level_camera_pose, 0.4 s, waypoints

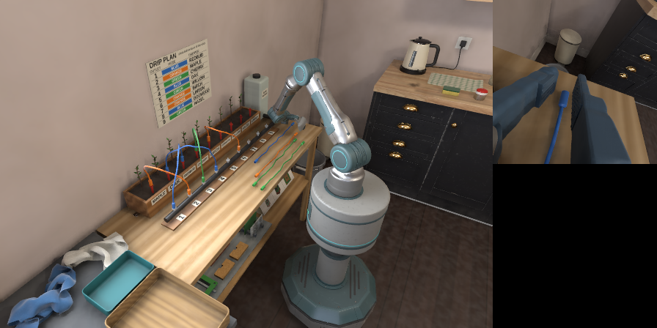R 277 947 1741, 50 47 73, 85 -10 -51, 24. Base. Camera 1001, -1 60 80, 100 1 0
R569737685550547573585490449024 B500500500

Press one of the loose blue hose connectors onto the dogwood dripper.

R570740686550545574585489449024
